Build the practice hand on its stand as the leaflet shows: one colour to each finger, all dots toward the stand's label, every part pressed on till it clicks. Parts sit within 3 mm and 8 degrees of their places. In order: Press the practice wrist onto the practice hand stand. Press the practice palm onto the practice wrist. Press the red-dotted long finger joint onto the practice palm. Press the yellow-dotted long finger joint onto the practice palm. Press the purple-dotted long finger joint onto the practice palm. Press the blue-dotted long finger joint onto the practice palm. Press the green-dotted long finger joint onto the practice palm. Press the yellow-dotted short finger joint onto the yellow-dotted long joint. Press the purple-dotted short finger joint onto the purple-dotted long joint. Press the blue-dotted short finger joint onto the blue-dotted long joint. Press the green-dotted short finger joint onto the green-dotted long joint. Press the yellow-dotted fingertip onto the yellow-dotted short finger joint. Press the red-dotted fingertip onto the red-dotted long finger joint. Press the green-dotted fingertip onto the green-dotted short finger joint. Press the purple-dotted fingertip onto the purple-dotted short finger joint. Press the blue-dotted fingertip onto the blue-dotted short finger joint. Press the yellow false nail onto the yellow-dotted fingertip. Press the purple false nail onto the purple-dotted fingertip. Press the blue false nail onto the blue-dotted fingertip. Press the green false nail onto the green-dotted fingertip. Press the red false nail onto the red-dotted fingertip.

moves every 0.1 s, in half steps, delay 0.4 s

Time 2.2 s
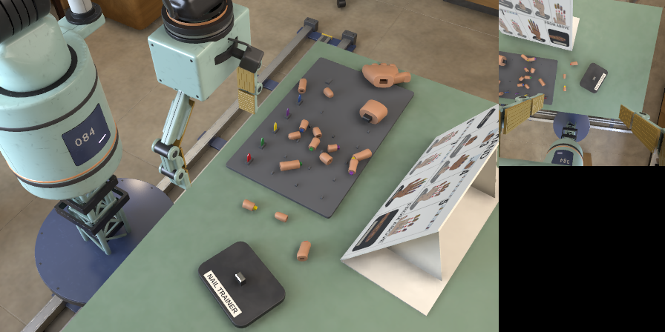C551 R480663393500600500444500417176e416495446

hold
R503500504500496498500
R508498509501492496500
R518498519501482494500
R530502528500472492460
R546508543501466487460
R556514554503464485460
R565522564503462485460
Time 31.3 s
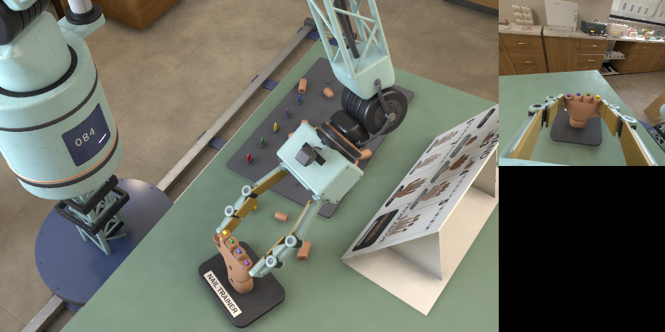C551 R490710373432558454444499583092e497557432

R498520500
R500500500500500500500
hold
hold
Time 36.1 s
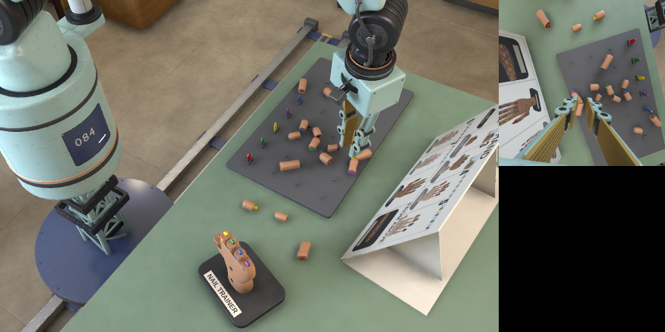C551 R549721443499600508452493587022e488538452

R500476500e500476500
R502464500e500464498
R500454500e498456500
R500446500e496450501
R500448500e496450501
R500456500e500456500
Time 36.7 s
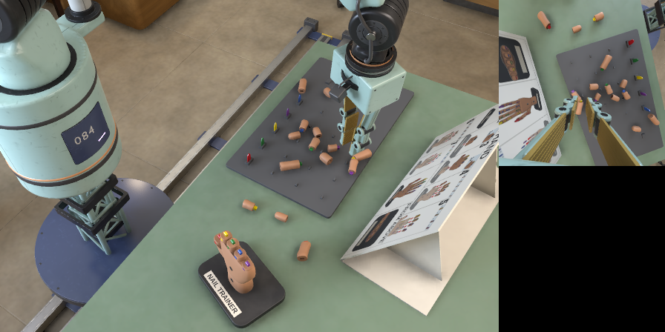C551 R549718443499600508452493587022e487533452

R500458500e500458500
R500456500e500458500
R500458500e500458500
R500460500e502458500
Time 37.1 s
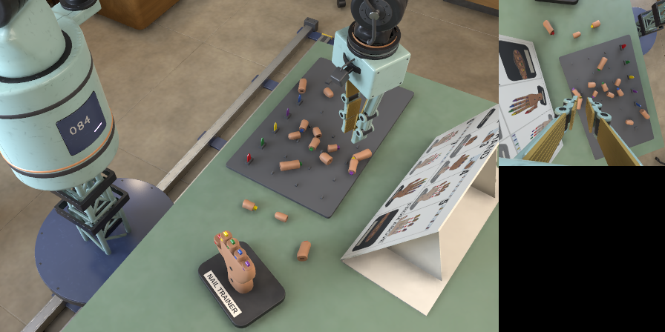C551 R549707443499600508452493587022e487523452

R500458500e502458500
R500456500e500456500
R500454500e498456500
R500458500e500458500
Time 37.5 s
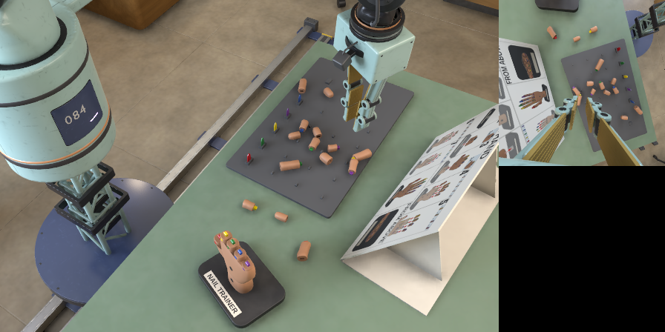C551 R549698443499600508452493587022e487514452

R500460500e502458500
R500458500e502458500
R500458500e500458500
R500462500e502462500
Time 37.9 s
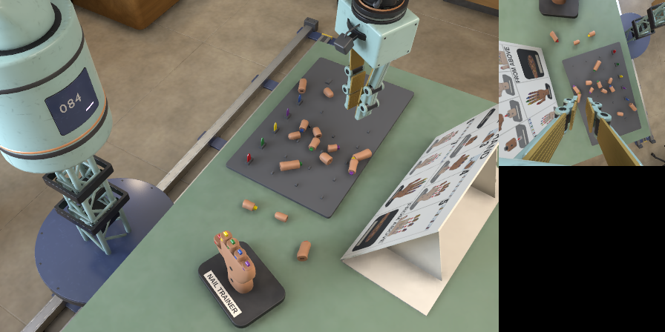C551 R549689443499600508452493587022e486505452

R500476500e507470496
R500490500
hold
hold
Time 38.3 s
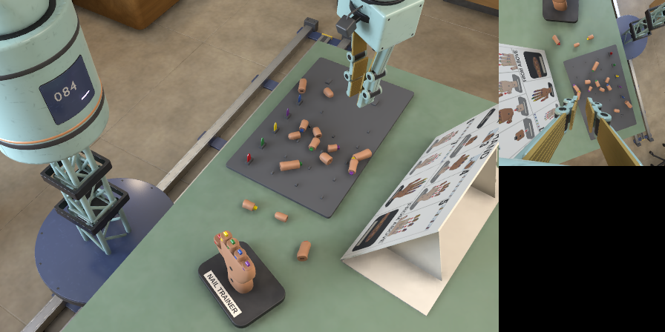C551 R549680443499600508452493587022e487497452

hold
hold
R500498500500494500500
R500498500500488498500
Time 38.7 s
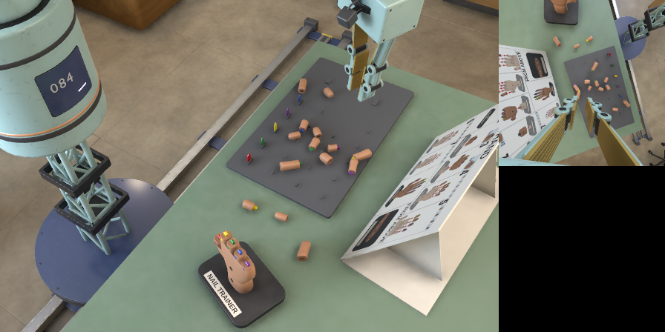C551 R549678443499600508452493587022e488495452

R500500498499478496500
R498502498499468496500
R497502496499462496500
R495504495499462496500
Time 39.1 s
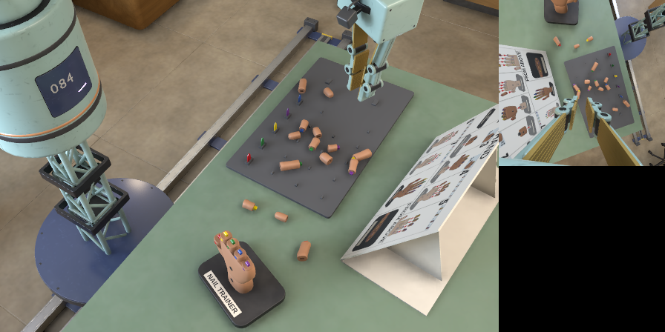C551 R549678443499600508449493586022e487495452

R492504493499462496500
R492508491499462496500
R494508491499462494500
R492510489499462496500
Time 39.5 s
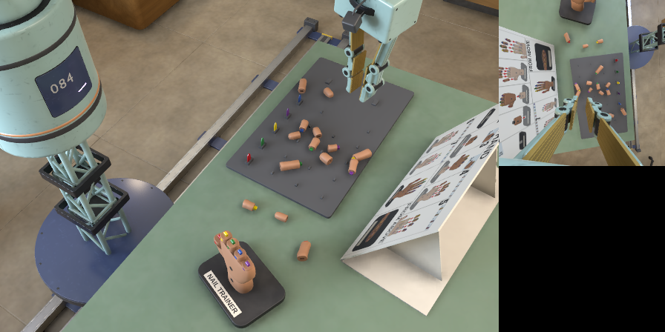C551 R548678442500600507431495572022e487494452

R491510488497460496500
R491512486497460496500
R489514486497462496500
R489516486497462496500
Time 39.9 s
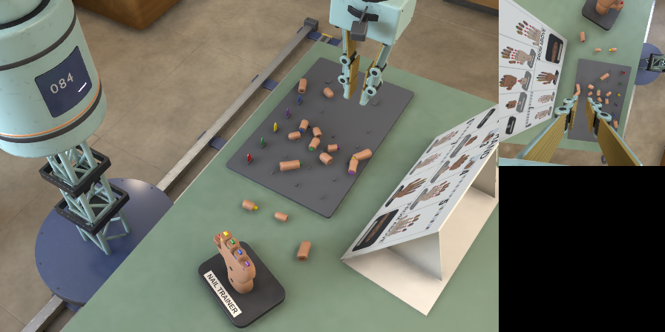C551 R547680440502600507413498550022e487495450

R488516484497462496500
R488516484497462496500
R486516482497462496500
R486518481497462496500
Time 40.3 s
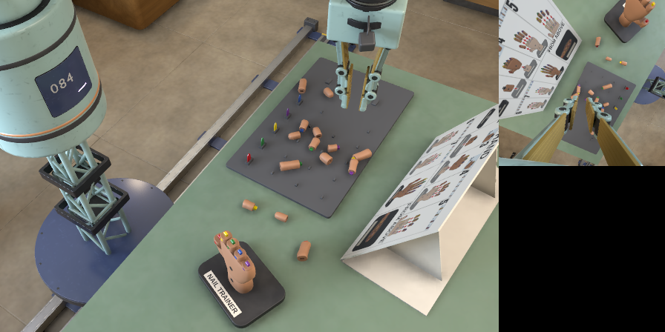C551 R545683437502600506403501523022e487496448

R486518481495462497500
R486518481495462497500
R486518481496462499500
R485518479496462499500
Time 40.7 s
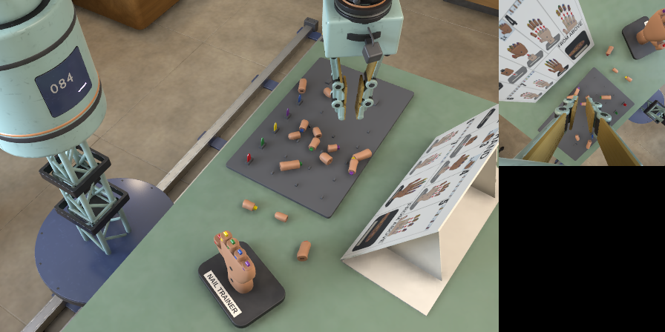C551 R542686434504600505400504495022e488497445

R485520479496462499500
R485520479495462497500
R485520479495462497500
R483520479496462499500
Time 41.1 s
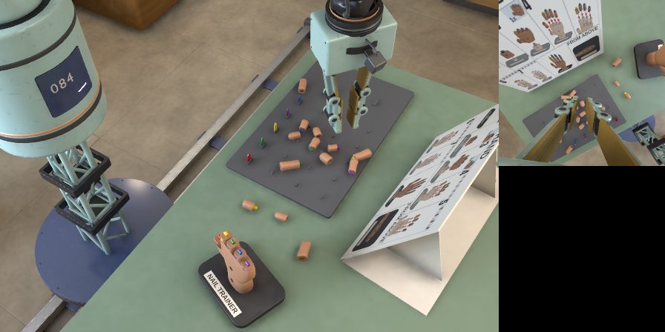C551 R539690430504600504406505467022e489499442

R485520479496460499500
R485518479495462497500
R483518479495462497500
R483518479494462499500
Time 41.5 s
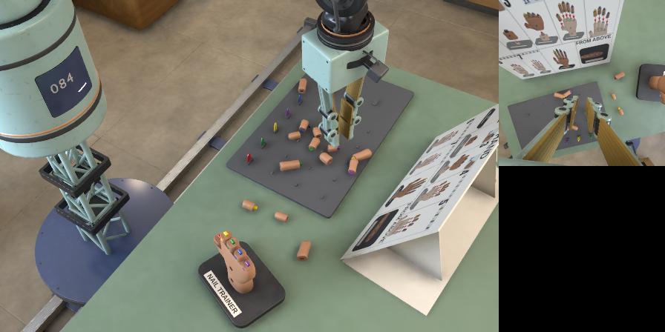C551 R536694425505600502419506442022e489501439

R485520479494460499500
R486520481494462499500
R483520479496462499500
R485518479496462499500
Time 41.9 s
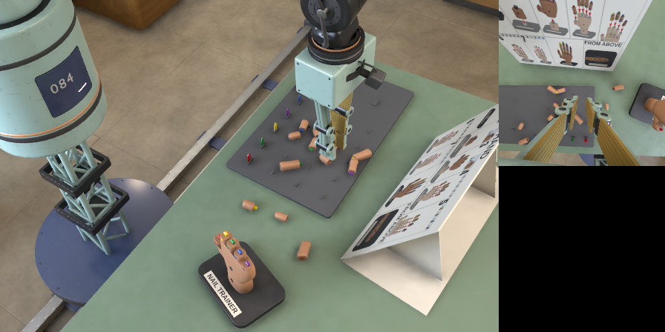C551 R533698421506600501439505421022e490504435

R485518479494462499500
R484518483494462499500
R484518483494462499500
R484518481494462499500
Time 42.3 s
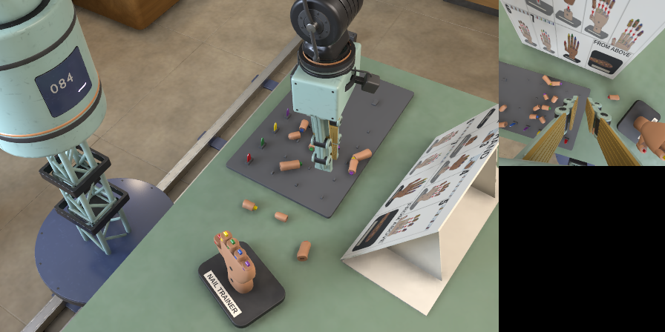C551 R530703416507600500463502407022e490506431

R486518481494462499500
R488518482494462499500
R486516482494462499500
R486514482494462499500
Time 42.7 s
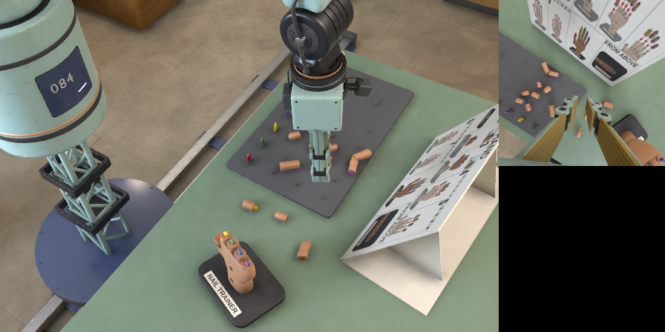C551 R527706412508600498491499400022e491509427

R485516485494462499500
R487518484494462501500
R487516484494462501500
R488514482494462499500
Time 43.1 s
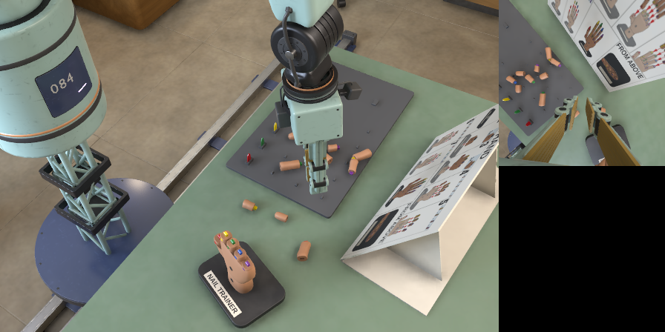C551 R524710409509599496519494402022e491511424

R488512484492462500500
R491512486492462502500
R491510486492462502500
R491512488490462502500
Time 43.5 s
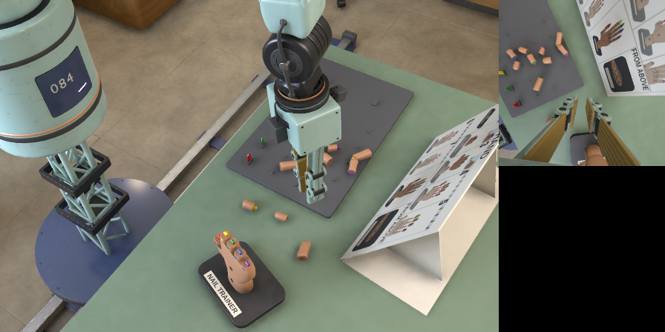C551 R522713406510599495545491411022e491514420

R491510488490462502500
R492512489492462502500
R492512489492462502500
R492510491492462502500
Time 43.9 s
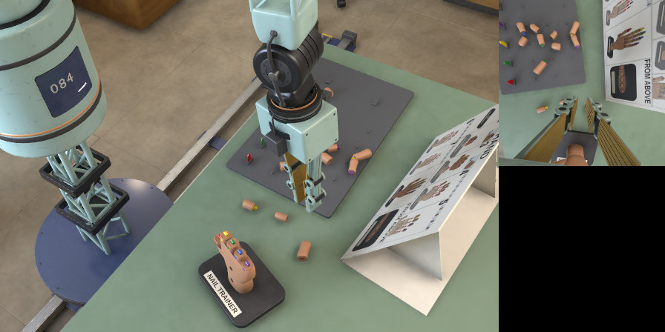C551 R520716403512599493568487428022e492516418

R494508493490462502500
R496508491490462502500
R496508493492462502500
R497510495492464502500
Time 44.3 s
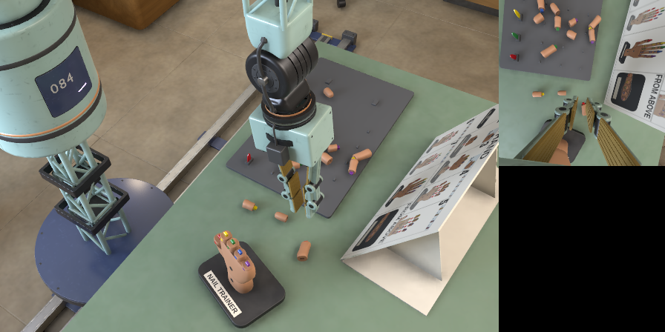C551 R518718400513599491586484451022e492518416

R499522494492468502500
R503534493493474504500
R505532493496484503500
R504522497498494500500
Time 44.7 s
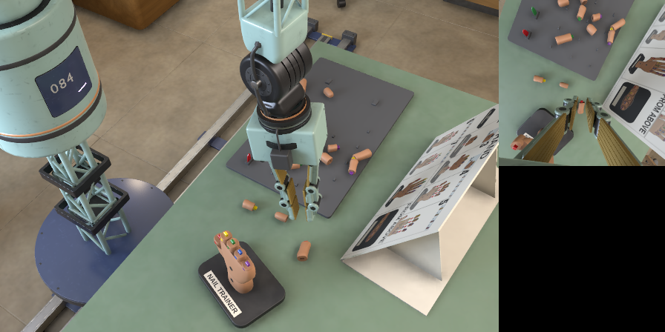C551 R517719399514598489596483478022e493520415

R500510500
R500506500
hold
R500500500
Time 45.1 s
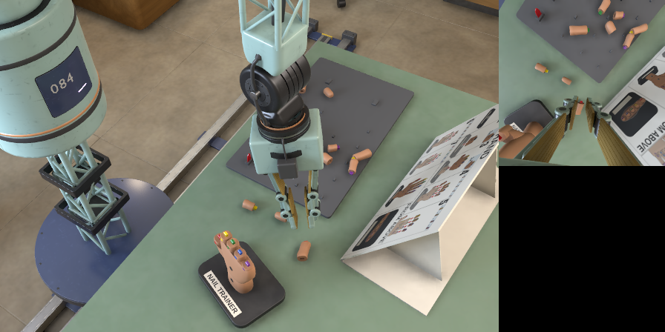C551 R518725397515598488599485494022e495525413

hold
hold
hold
R499512494501498494492
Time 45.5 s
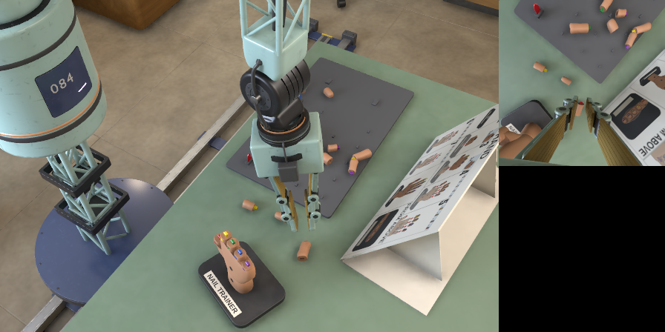C551 R518726397515598487599484494022e496526413

R499522494502496489500
R501528496
R506526499
R506528499
R505528497
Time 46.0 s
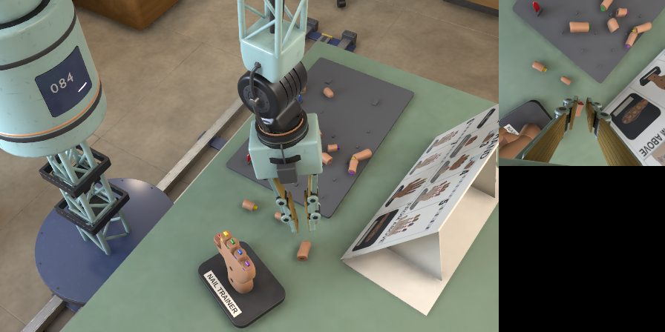C551 R518729397518598488598481495014e496528411

R504520497
R502514500
R502508500
R502506500
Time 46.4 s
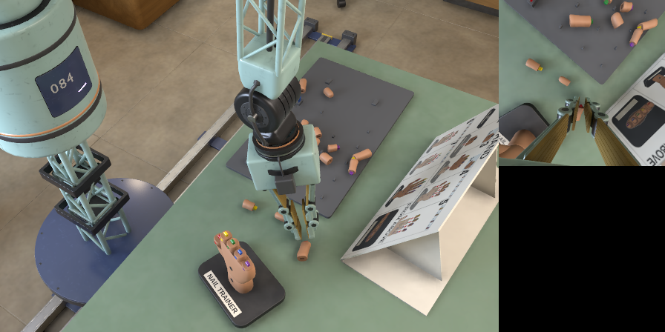C551 R519734396519597488598480495014e498534408

hold
hold
hold
R500500500500500500486
